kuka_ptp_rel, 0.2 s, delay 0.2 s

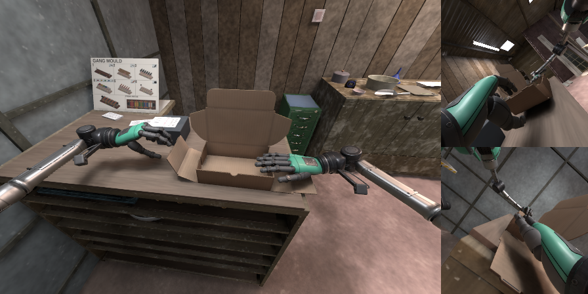R joints 56 46 -57 72 141 -76 -96, 494 -134 -3, -7 62 -78, -10 78 62, 29, tips 55 104 74, 26 143 97, 4 153 102, -18 146 96, -40 123 85. L joints 50 55 -41 69 153 -79 -92, 525 239 90, 10 -77 -63, -7 62 -78, 58, tips 15 -10 124, 23 -84 125, 6 -84 125, -10 -40 66, -21 -39 60. Torso joints 239. Base. Head 6 32. Camera 142 10 422, 77 8 -63, 10 -100 -1

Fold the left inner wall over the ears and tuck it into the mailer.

R: PTP_REL {A1 -0.02, A2 -0.07, A3 -0.02, A4 -0.12, A5 -0.01, A6 -0.03, A7 -0.06}
R: GRIP(14.5)
L: PTP_REL {A1 -3.64, A2 -2.79, A3 4.27, A4 0.86, A5 -1.70, A6 0.55, A7 -0.11}
L: GRIP(53.9)
L: SET_thumb({thumb_x 0.0, thumb_y -2.8, thumb_z 0.0})
L: SET_index({index_x -0.5, index_y 1.5, index_z 0.0})
L: SET_middle({middle_x 0.0, middle_y 1.3, middle_z 0.0})
